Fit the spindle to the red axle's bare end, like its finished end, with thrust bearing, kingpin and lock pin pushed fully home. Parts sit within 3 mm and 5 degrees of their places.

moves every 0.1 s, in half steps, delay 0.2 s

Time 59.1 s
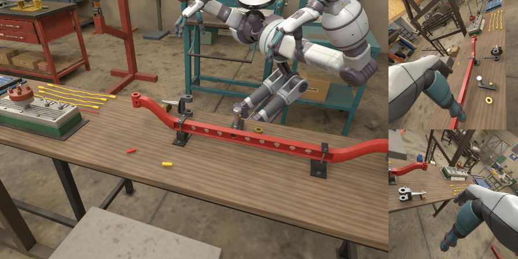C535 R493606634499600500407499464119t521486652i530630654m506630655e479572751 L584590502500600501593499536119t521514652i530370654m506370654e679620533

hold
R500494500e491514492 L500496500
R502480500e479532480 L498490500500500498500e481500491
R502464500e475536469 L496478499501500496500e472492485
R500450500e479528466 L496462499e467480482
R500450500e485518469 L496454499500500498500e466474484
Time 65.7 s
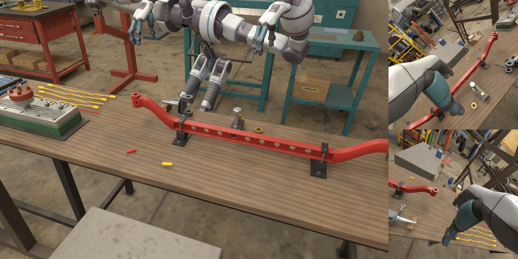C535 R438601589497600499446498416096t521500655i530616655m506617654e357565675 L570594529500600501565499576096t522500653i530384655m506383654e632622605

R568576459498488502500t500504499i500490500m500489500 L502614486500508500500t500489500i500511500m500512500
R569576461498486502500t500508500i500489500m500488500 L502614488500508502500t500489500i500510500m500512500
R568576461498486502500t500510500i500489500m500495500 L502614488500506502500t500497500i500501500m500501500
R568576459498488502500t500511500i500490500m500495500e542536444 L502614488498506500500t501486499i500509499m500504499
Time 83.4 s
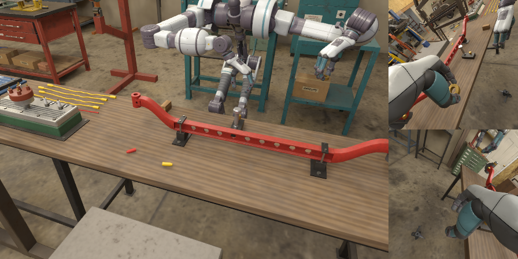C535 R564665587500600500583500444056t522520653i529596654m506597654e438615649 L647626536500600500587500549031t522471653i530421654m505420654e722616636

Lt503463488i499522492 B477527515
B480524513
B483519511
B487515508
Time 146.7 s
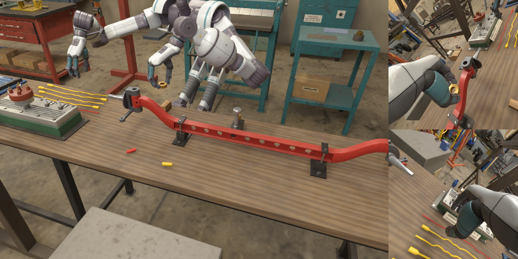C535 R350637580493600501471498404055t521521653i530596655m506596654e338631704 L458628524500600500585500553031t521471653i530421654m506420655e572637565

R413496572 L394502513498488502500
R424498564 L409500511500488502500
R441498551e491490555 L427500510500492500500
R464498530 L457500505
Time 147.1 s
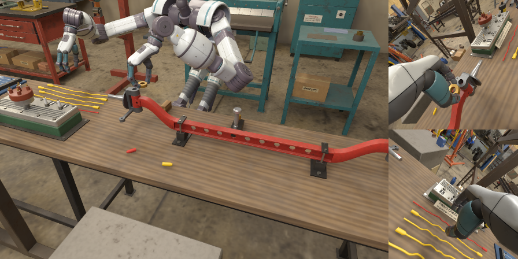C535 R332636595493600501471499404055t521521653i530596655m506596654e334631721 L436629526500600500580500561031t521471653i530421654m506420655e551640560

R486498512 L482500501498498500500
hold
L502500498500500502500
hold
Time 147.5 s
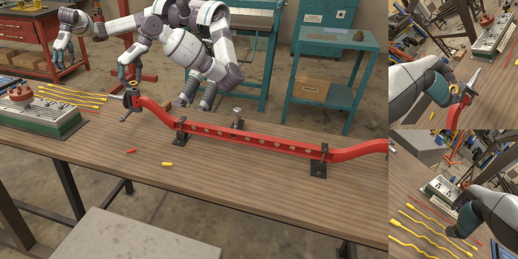C535 R325636600493600501471499404055t521521653i530596655m506596654e333630729 L428629527500600500577500563031t521471653i530421654m506420655e540639559

hold
L500508498498500498500
L499524494495500493500
L499530494495500493500
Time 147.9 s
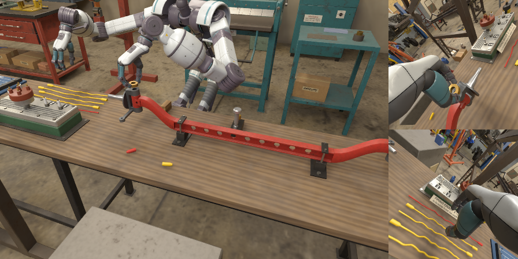C535 R325636600493600501471499404055t521521653i530596655m506596654e333630728 L428629527500600500578500563031t521471653i530421654m506420655e541640559

L498526498497500495500
L500516500t502463488m501515494
hold
hold
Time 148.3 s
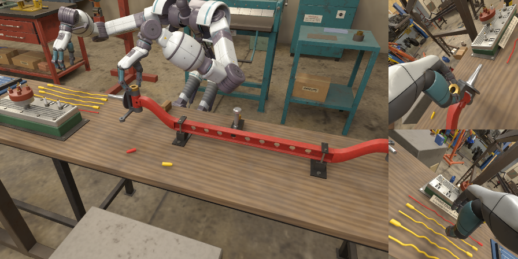C535 R325636600493600501471499404055t521521653i530596655m506596654e333630728 L428633526503600497578499563030t521471653i530421654m506420655e541641559

hold
hold
hold
hold
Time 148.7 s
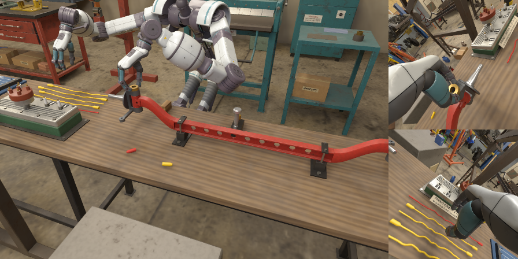C535 R325636600493600501471499404055t521521653i530596655m506596654e333630728 L428633526503600497577499563030t520471653i530422654m506419655e541641559

hold
hold
Lt505463488
hold
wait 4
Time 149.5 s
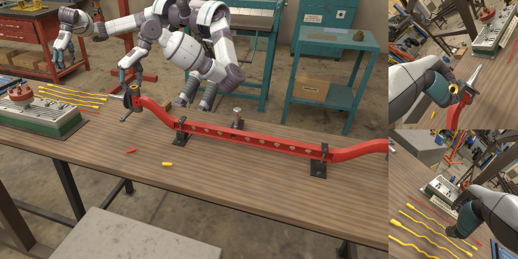C535 R325636600493600501471499404055t521521653i530596655m506596654e333630728 L428633526503600497577499563030t520471653i530422654m506419655e541641559

hold
L500506498
L500500498
L502500500
L501500504t506463488
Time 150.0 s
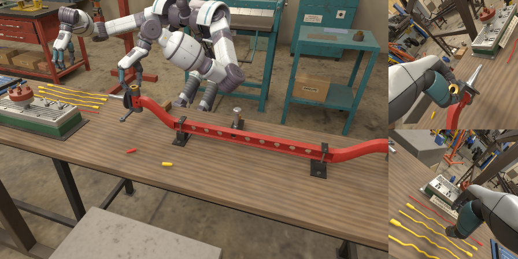C535 R325636600493600501471499404055t521521653i530596655m506596654e333630728 L428633526504600497578499563030t520471653i530422654m506419655e541641559

L503500505
L503502505
hold
hold
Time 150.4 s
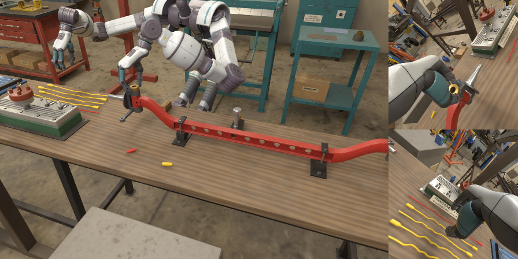C535 R325636600493600501471499404055t521521653i530596655m506596654e333630728 L428633526504600497578499563030t521471653i530422654m506420655e541641559

hold
Lt502481495i499511496m501508497
Lt499500500i500501500m500501500
Lt500501500i500499500m500499500
hold
Lt500499500i500499500m500499500
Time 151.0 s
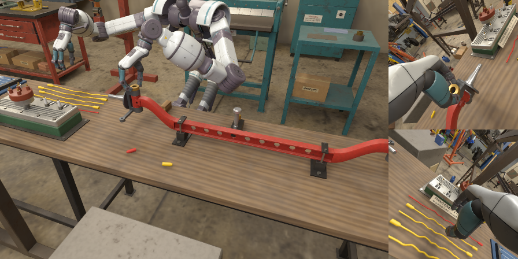C535 R325636600493600501471499404055t521521653i530596655m506596654e333630728 L429633527504600497578499563033t521473653i530421654m506419655e541641559

Lt501500500i500499500m500499500
Lt500503500i500494500m500495500
Lt500505499i500489500m500490499
Lt500503499i499487500m500492499
Lt500499500i499489500m500496500
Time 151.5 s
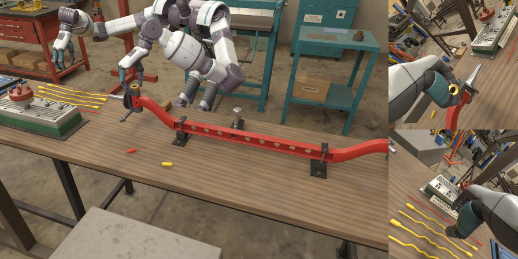C535 R325636600493600501471499404055t521521653i530596655m506596654e333630728 L429633527504600497578499563037t522475654i530419654m506417655e542641559

Lt500497500i499496500
Li500502500
Lt500498500
L500500500
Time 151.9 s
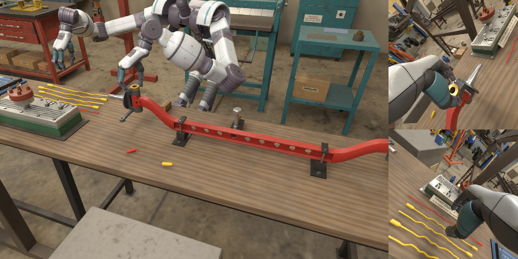C535 R325636600493600501471499404055t521521653i530596655m506596654e333630728 L429634526504600497578499563049t521476653i530406654m506409655e542641559

L500486500t500504500i500496500m500495499
L502462500
L523450498m500496500
L558460494
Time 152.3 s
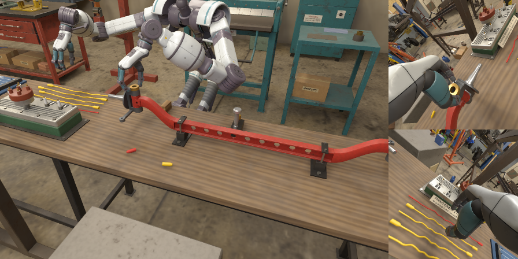C535 R325636600493600501471499404055t521521653i530596655m506596654e333630728 L429633526504600497578499563046t521475653i530408654m506409655e541641559

L591484491
L608506488502500502500e606500518
L610522488e619502526
L610526488
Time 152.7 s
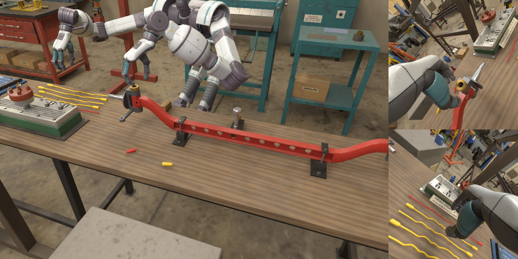C535 R325636600493600501471499404055t521521653i530596655m506596654e333630728 L438625525504600497578499563054t521479653i530404654m506404655e548637559

L607528490
L607526490
L609526490502500500500
L610526488
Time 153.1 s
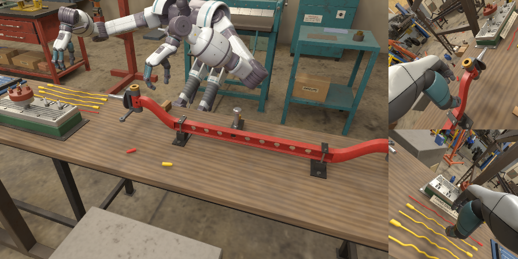C535 R325636600493600501471499404055t521521653i530596655m506596654e333630728 L461630523502600497578500563054t521479653i530404654m506405655e573637565

L603526489
L591522489502500500500
L583520492
L568516493e581422550
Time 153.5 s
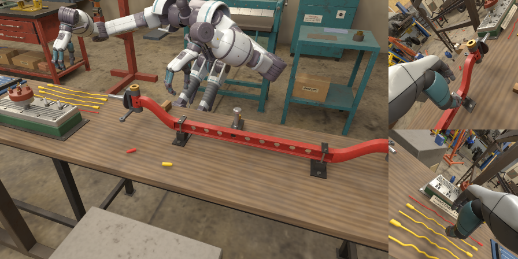C535 R325636600493600501471499404055t521521653i530596655m506596654e333630728 L483635521502600497578500563054t521479653i530404654m506405655e597631576

L554512495e568406544
L543510495502500500500e560378543
L539512496e551354545
L541510497e539352547
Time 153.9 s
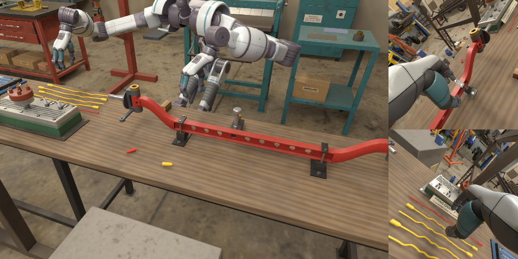C535 R325636600493600501471499404055t521521653i530596655m506596654e333630729 L497638519501600498578500563054t521479653i530404654m506405655e614616586

L560514496e533360556
L583520492502500502500
L602522487
L610524488
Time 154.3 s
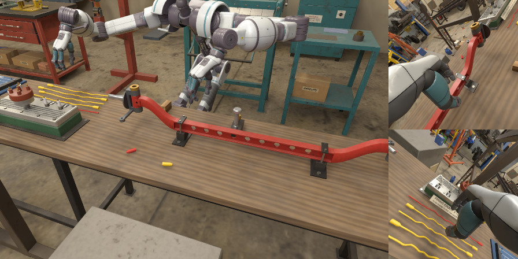C535 R325636600493600501471499404055t521521653i530596655m506596654e333630729 L506641519502600499578500563054t521479653i530404654m506405655e623587596

L610526488502500500500
L608526488502500500500
L593524489
L572518492
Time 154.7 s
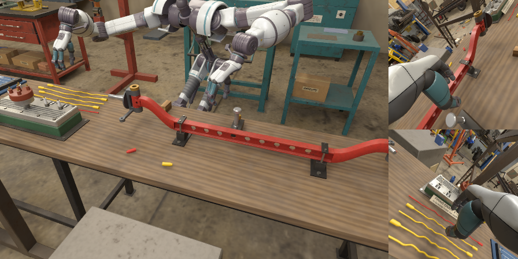C535 R325636600493600501471499404055t521521653i530596655m506596654e333630728 L528645516500600499577500563054t521479653i530404654m506405655e629569610

L545512496
hold
hold
hold
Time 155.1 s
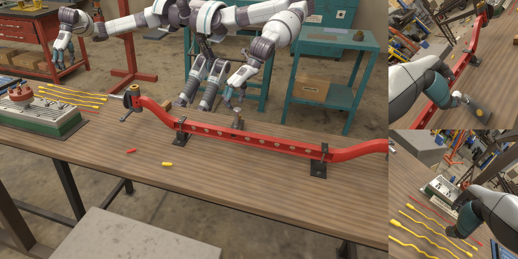C535 R325636600493600501471499404055t521521653i530596655m506596654e333630728 L544649515500600499578501563054t521479653i530404654m506405655e632567617

L500502500
L504514499
L509530497
L507540497
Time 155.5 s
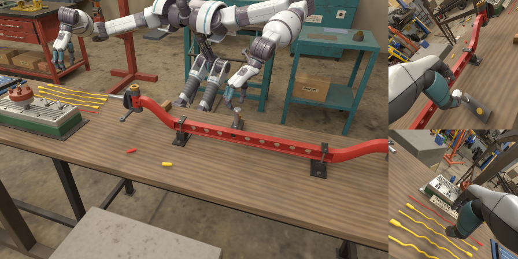C535 R325636600493600501471499404055t521521653i530596655m506596654e333630728 L544649515500600500578500563054t521479653i530404654m506405655e632567617

L504542499t500497500i500501500m500502500
L502538500t500494500i500504500m500505500
L500532500m500505500
L500518500t500496500i500504500m500505500
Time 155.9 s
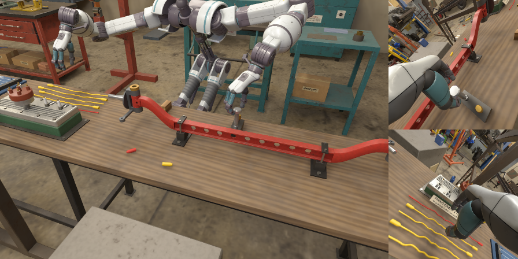C535 R325636600493600501471499404055t521521653i530596655m506596654e333630728 L545656514500600500577500563054t521479653i530405654m506405655e632569615

L500508500t500502500i500504500m500505500
Li500504500m500505500
Lm500505500
Li500504500m500505500
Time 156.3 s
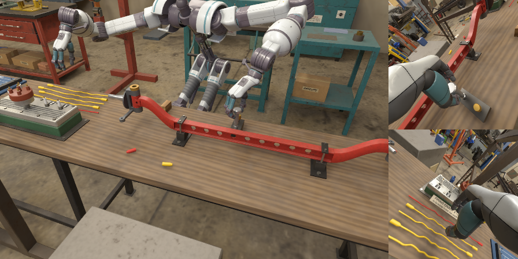C535 R325636600493600501471499404055t521521653i530596655m506596654e333630728 L545661514500600500577500563043t521474653i530409654m506411655e631570614

Lm500505500
Li500503500m500505500
Li500503500m500505500
Li500503500m500505500
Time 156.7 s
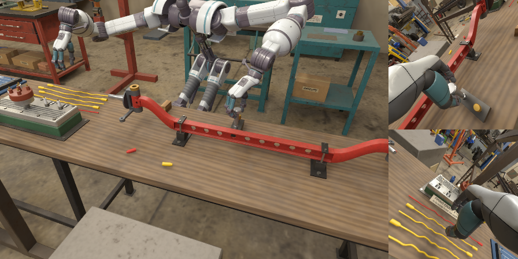C535 R325636600493600501471499404055t521521653i530596655m506596654e333630728 L545661514500600500577500563041t521477653i530414654m506418655e631570614

Li500503500m500505500
Li500503501m500505500
Li500503500m500506499
Li500504500m500506499
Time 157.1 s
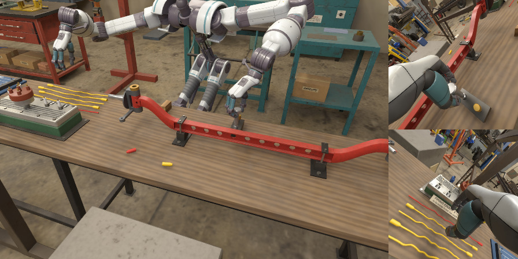C535 R325636600493600501471499404055t521521653i530596655m506596654e333630728 L545661514500600500577500563036t521477653i530417654m506423655e631570614

Li500506500m500505500
Lm500499500
Li500505500
L500496500i500506500
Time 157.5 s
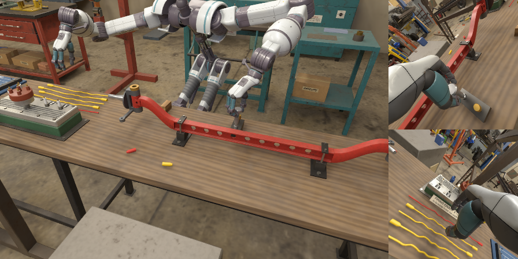C535 R325636600493600501471499404055t521521653i530596655m506596654e333630728 L545661514500600500577500563032t521477653i530422655m506429655e631570614

L500476500i500506500
L500452500t500491499i500504498m500502499
L498434500t502476496i500511495m500507497
R500500502 L493430503t503462491i500518492m500511495
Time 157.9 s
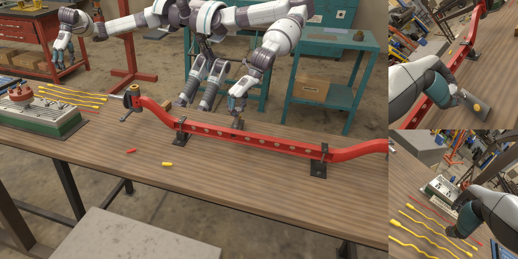C535 R325636600493600501471499404055t521521653i530596655m506596654e333630728 L545659514500600500578500563032t521478653i530427656m506427655e632570615

L475428504502504500500t503467490i499519492m501511495
L453426504502506500500t502478492i499514494m501509497
L432424507500508500500t499512505i500492504m500495504
L421422509500510500500t500509505i501495504m499496505
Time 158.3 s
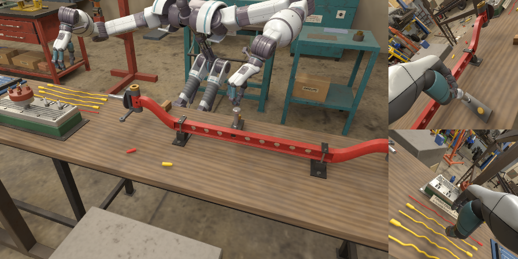C535 R325636600493600501471499404055t521521653i530596655m506596654e333630728 L543645515500600500578500563000t522452648i530438650m506436650e632567617

L417422508500512500500t500505504m499497504
L417424508500512500500t500497501i501502501
L422434507500510500500t500494500
L428442506500508502500t500494500e472556440
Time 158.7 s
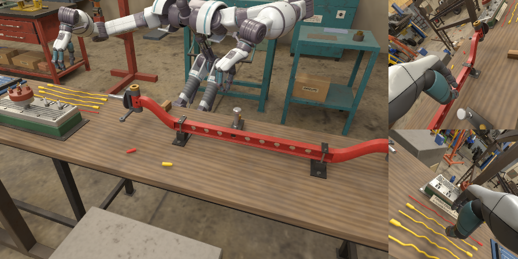C535 R325636600493600501471499404055t521521653i530596655m506596654e333630728 L528629516500600500582500557006t521460653i529433655m506435654e629571610

L438452506500508502500t500495500e469558442
L452464506t500496500e475548455
L465472504500504500500t500496500e480504474
L467476505500506500500t501490497i499507498m500503499e481454491
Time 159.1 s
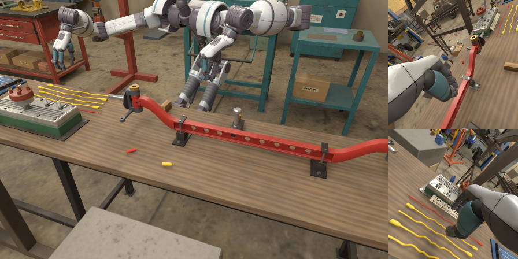C535 R325636600493600501471499404055t521521653i530596655m506596654e333630728 L513617518500600500586500551000t522453653i530436655m506436654e624581599

L465474504500506500500t502477491i499516493m501508496e480422501
L463474506500506502500t504471487i499520491m501509495e475420502
L446468505500506502500t503480491i499515493m501505497
L428460508502508502500t502488495i501509496m500501499
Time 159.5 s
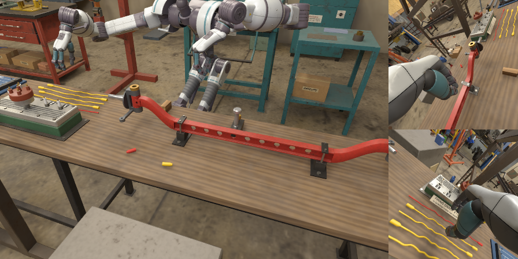C535 R325636600493600501471499404055t521521653i530596655m506596654e333630728 L506612519501600500588500548000t521449653i530436655m506438653e619575595

L411454509502512500500t502496498i503505498m499499501
L401454510500514500500t501502500i502500500m499497502
L394458513500514502500t500502500
L392464512500514502500m500498501
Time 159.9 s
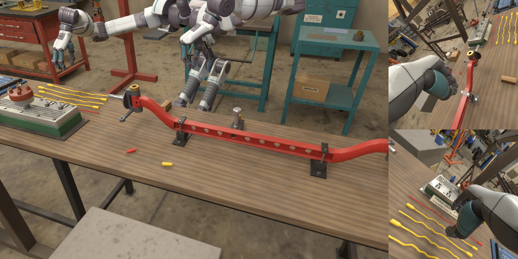C535 R325636600493600501471499404055t521521653i530596655m506596654e333630728 L492604520500600500590499543000t521448652i530436654m506439653e609557593

L392470512500514502500
L390476512500514502500t501493497i500505498m500502498
L389486512500514502500t503480492i499514494m501507496e409456474
L387492511500514502500t505469485i498521489m501510494
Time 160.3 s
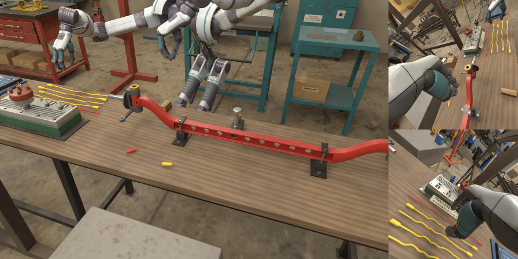C535 R325636600493600501471499404055t521521653i530596655m506596654e333630728 L470596522501600500594499534000t520451652i531435655m506436654e592543588

L389500512500514502500t503477490i498516493m501507497
L390506512500514502500t502486494i499510496m500504499
L405512510500514502500t502494497i500505498m500501500
L424512507500510502500t501501500i499500500m500499501e442514470
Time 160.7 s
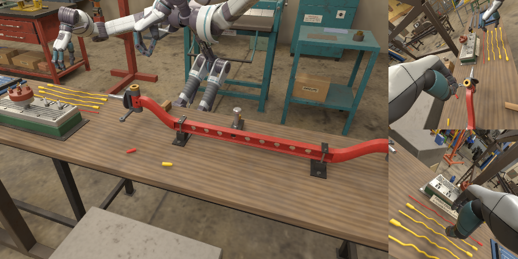C535 R325636600493600501471499404055t521521653i530596655m506596654e333630728 L447594525501600500597499524000t520446650i531437654m506439652e572535582

L455508503500506502500t500505501i500497501m500497501e468520476
L484502501e490514488
L500498500
L502498500t501494498i499505498m500502499
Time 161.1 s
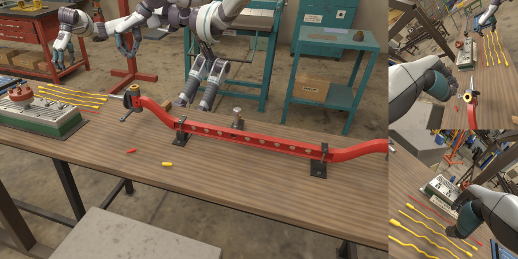C535 R325636600493600501471499404055t521521653i530596655m506596654e333630728 L431597527501600500599499516000t520449651i531436654m506438654e559537576

Lt503480493i498514494m501507497
Lt505469486i498522489m501511494
Lt504474488i498518491m501509495
L502502498t503483492i500513494m500505497
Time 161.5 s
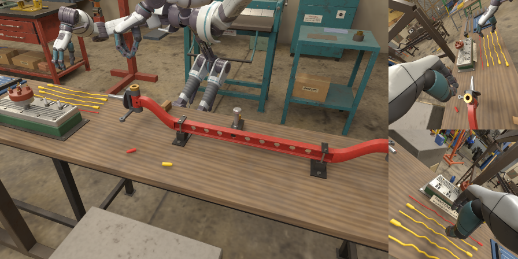C535 R325636600493600501471499404055t521521653i530596655m506596654e333630728 L431596527500600500599500516000t520448650i531437654m506437654e559537576

L502500498t504490496i505509497m500503499
Lt503498499i505504499m500501500
Lt501506501i500498501m500498501
Lt500507501i500497501m500498501
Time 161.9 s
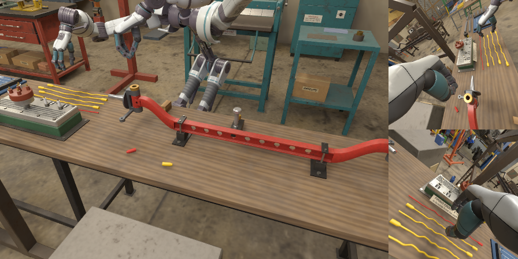C535 R325636600493600501471499404055t521521653i530596655m506596654e332630728 L431596527500600500599500516000t519445649i531437654m505438653e559537576

L502506502500498500500t500506501i501497501m500497501
L510526512500492500500t500511502i500490502m500490502
L523550522500486500500t500521502i500478502m500480501
L546570526500482500500t501527501i500472500m500476500
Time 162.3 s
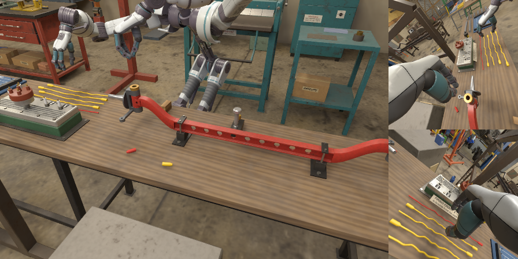C535 R325636600493600501471499404055t521521653i530596655m506596654e333630728 L431597527500600500599500517000t519452651i532434655m505436654e559537576

L567578522500478500500t501521501i499478499m501484499
L585574512500478500500m501486499e572500528
L594566506500480500500e576506529
L600558499500484500500t501501500m500494500e582518528
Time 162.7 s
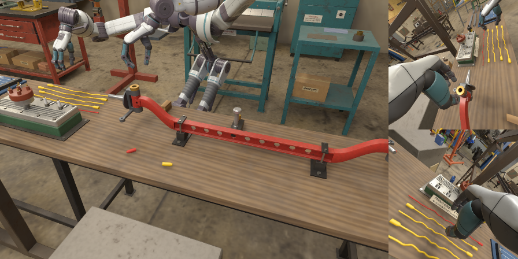C535 R325636600493600501471499404055t521521653i530596655m506596654e333630728 L439610531500600500596500529046t520477652i532408656m505413655e568537579

L603554493500486500500t501499500i499500499e583528526
L605548489500486500500i499501499
L606544487500486498500
L606542483500488498500
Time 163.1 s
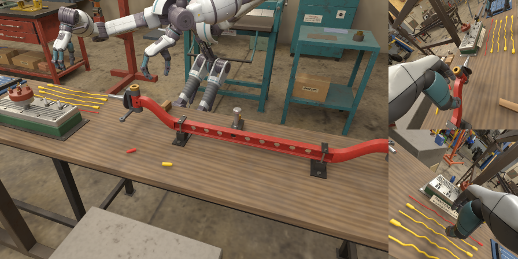C535 R325636600493600501471499404055t521521653i530596655m506596654e333630728 L459622531499600500591501540056t521481653i531404655m506405655e585540585

L607540482500490498500e584560530
L609538480500490498500e585562537
L609536480500490498500e568534544
L609534478500490498500e554512550
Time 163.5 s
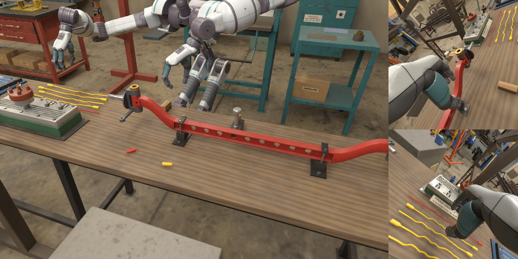C535 R325636600493600501471499404055t521521653i530596655m506596654e333630729 L481631528499600500588501548055t521480653i530405654m506405655e603552591

L609530478499490496500e550504553
L612528476499490496500e544506550
L612528474500490498500e540500551
L614530473500492498500e534496548
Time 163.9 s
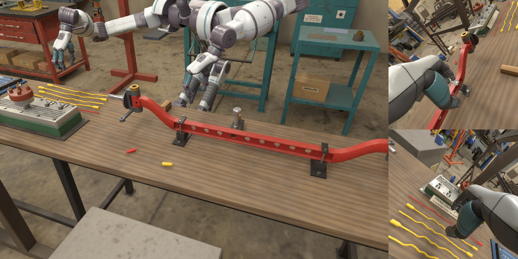C535 R325636600493600501471499404055t521521653i530596655m506596654e333630729 L503639524499600500584501554055t521480653i530405654m506405655e617558600

L612530474500492498500
L610526474500492498500
L606524475500492498500
L589520479500494498500e522512528
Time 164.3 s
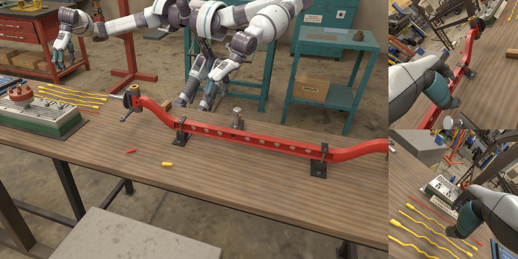C535 R325636600493600501471499404055t521521653i530596655m506596654e333630729 L526645519499600500581501559055t521480653i530405654m506405655e625559610

L563516484500496498500e515512519
L532510493e509506510
L511502498500498498500e502498502
Le498496500
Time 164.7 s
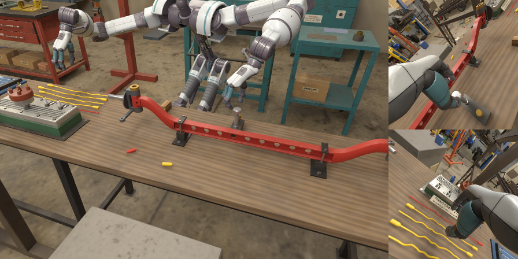C535 R325636600493600501471499404055t521521653i530596655m506596654e333630728 L544649515499600500578501563055t521480653i530405654m506405655e630562617

hold
L500504500
L500518498
L500534498
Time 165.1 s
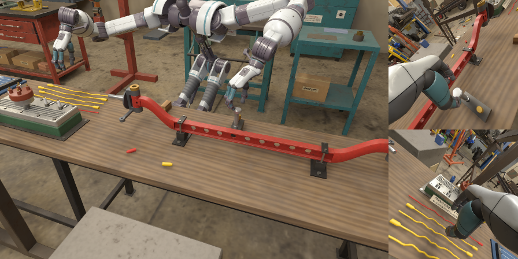C535 R325636600493600501471499404055t521521653i530596655m506596654e333630728 L545649515500600500577500563055t521480653i530405654m506405655e630562617

L500544498
L500544498t500498500i500502500m500502500
L498540500t500496500i500505500m500505500
L500532502t500496500m500505500
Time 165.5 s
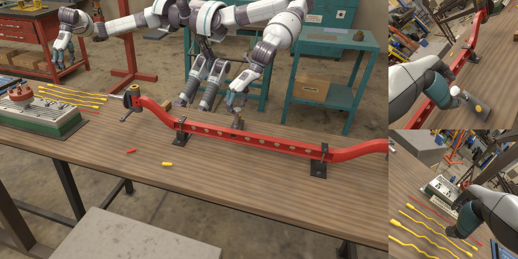C535 R325636600493600501471499404055t521521653i530596655m506596654e333630728 L545655514500600500577500563055t521480653i530405654m506405655e630564615

L500518500t500496500i500505500m500505500
Lt500496500i500505500m500505500
Lm500505500
Lt500497500i500505500m500505500
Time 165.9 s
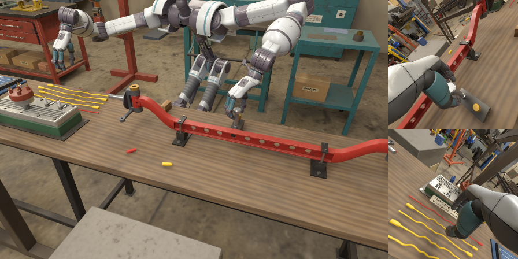C535 R325636600493600501471499404055t521521653i530596655m506596654e333630728 L545662514500600500577500563046t521476653i530410654m506410655e629566613

Lt500497500i500504500m500505500
Lt500497500i500505500m500505500
Lt500496500i500505500m500505500
Lt500496500i500505500m500505500
